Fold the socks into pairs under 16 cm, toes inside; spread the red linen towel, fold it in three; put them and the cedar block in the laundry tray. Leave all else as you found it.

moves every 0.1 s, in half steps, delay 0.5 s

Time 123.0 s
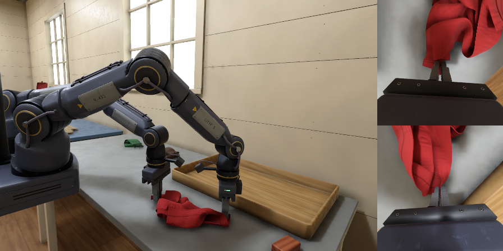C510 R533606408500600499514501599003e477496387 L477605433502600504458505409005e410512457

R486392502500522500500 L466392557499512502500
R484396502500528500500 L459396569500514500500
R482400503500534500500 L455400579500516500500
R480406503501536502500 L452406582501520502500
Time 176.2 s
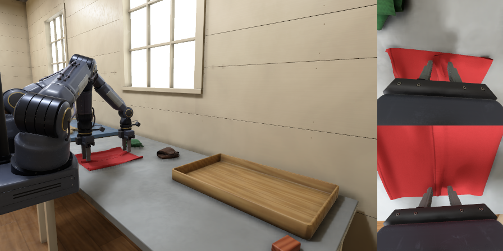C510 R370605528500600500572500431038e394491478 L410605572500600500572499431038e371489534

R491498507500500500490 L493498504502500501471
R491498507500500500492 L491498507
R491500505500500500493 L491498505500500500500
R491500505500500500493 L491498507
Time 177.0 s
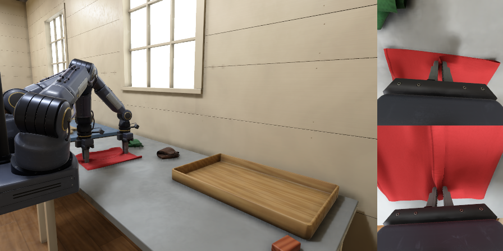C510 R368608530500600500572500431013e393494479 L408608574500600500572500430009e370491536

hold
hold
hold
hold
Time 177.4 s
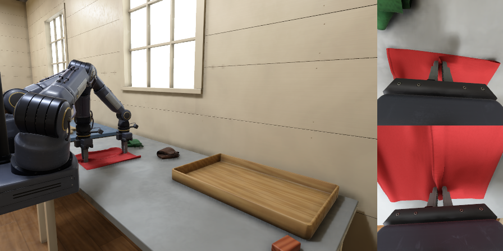C510 R367608531500600500572500431011e391495479 L406608575500600500572500431009e369492537

R503488495 L505488495
R506476490 L508474490
R512454482 L516452481
R520438474 L524438475
R535428461e540436466 L537428463
R548428449 L548428449
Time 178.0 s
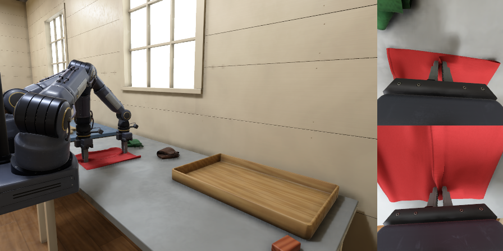C510 R367608531500600500572500431011e391495480 L406608575500600500572500431009e369492537

R562432437 L563430437
R571438428 L573438428
R578456422 L580456422
R579474424 L580474420
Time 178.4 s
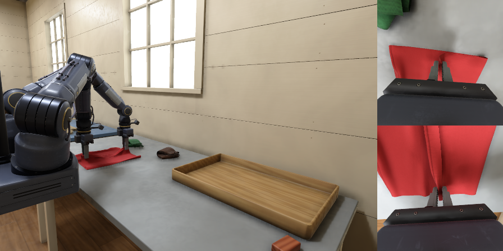C510 R369600528500600500572500431011e394487476 L410600572500600500572500431009e369486533

R573492428 L578492420
R568502431 L573502428
R550506449 L553506446
R531504469 L532504466
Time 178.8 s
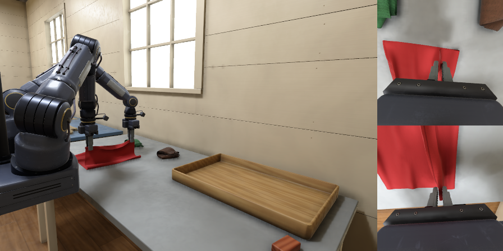C510 R382586516500600501572500431011e405472465 L422586560500600500572500431009e373478524

R512502484 L514500484
hold
hold
hold
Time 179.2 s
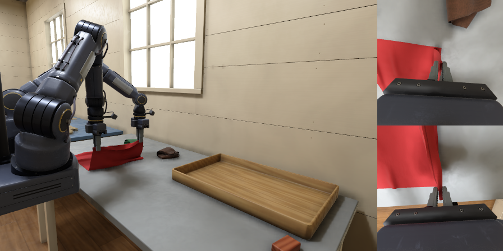C510 R397583501500600500572500431011e414464455 L438583544500600500572500431009e382479515

hold
hold
hold
R498500501 L498500501
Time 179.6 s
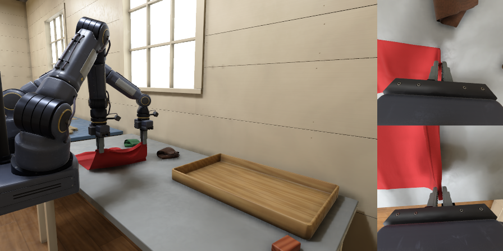C510 R401584497500600500572500431011e417462452 L443584540500600500572500431009e384480513

hold
hold
hold
hold
R499498498
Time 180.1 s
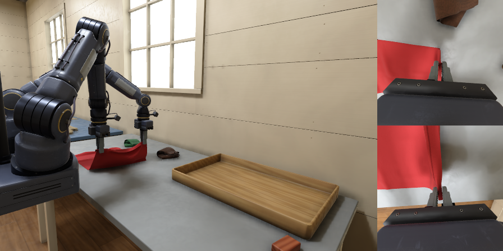C510 R401584497500600500572500431011e417462452 L443584540500600500572500431009e384480513

hold
R498500501 L496498499
R486502510497500497500 L486500510496500495500
R471506523491500490500 L471504524491500490500
R446512546483500482500 L449512547483500484500
R426520564477500475500 L429522565477500475500
R422534569471498471500 L423534573471500471500
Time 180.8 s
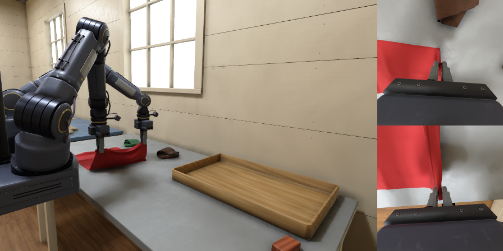C510 R401584497500600500572500431011e417463453 L443584540500600500572500431009e384480513

R432546560471498471500 L432542562471500469500
R444556553473500470500 L444554553471500469500
R456558543475500470500 L455558541473500470500
R465552532476500473500 L463552533477500475500
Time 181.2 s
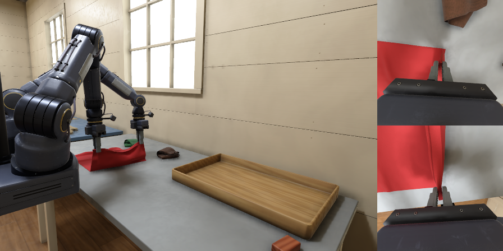C510 R394586505509599491571487431011e409467459 L435586547508599491571488431009e378479520

R471542524482500480500 L471542524480500479500
R480528518488500487500 L481526516487500485500
R488516510493500491515 L488516510493500491516
R491506507497500497500 L489504507497500497500
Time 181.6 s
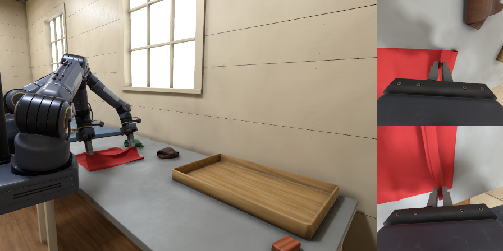C510 R380596517530591471566458437011e387489476 L422596561530591471565458437010e358489541

R491498507 L491498505
L494496502
hold
hold
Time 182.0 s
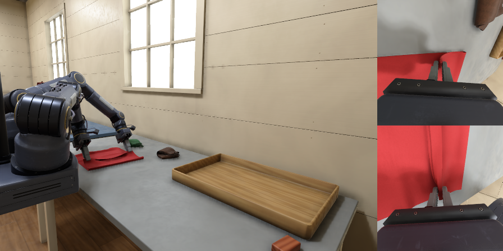C510 R374604522542581460559442443011e376516482 L416604566542582460558442443010e348503551

L499498498
hold
hold
hold
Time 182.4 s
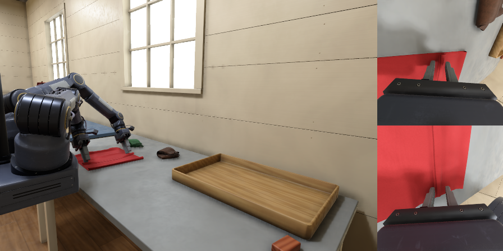C510 R373605524542581459558441444026e374522482 L415604567543581459558441444026e346505552

hold
R501498498 L501498498
hold
L501498496
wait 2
R499482498508500508500 L500482500509500510500
R500470500517500518495 L499468498518500520496
R511474493529500529500 L508474485528500527500
R521492486532500535500 L513494473532500535500
R530502481538500539494e589390475 L521504465538500539500
R540512479541500545500e610406472 L528512457543500544494
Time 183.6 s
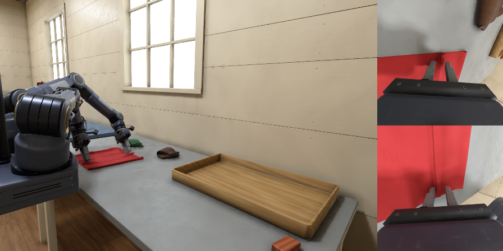C510 R373604524542581459558441444026e374522482 L415604567542581459558441444026e346505552

R539518477541500543500e610432472 L529518457541500543492
R530524481531500531500 L522522467531500531500
R511526489517500518500 L510524483519500517500
R503526495 L500524492508500508500
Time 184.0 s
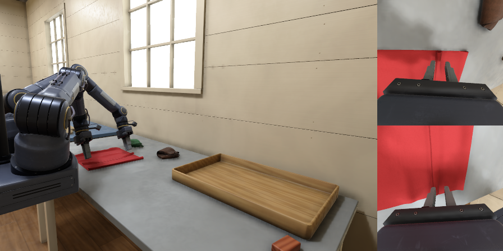C510 R375601523527593474567463436021e383499480 L416601565527593474567463436021e356493544

R499518498502500501515 L499518496501500502517
R498508501500500500500 L496508501
R495502504498500499531 L495500504499500498533
R491500507497500497500 L491498507497500497500
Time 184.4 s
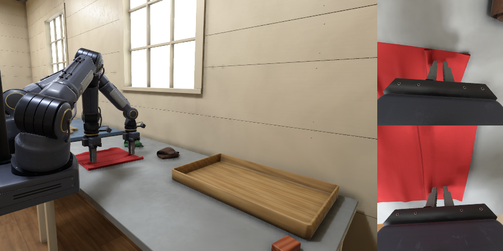C510 R383604519499600501572501431015e403484474 L422604557499600500572501431014e379487526

R488500508497500497527 L489500507497500497533
R488500510 L486500510
R488500510498500499519 L486500510499500498520
R486500510499500498500 L486500510498500499500
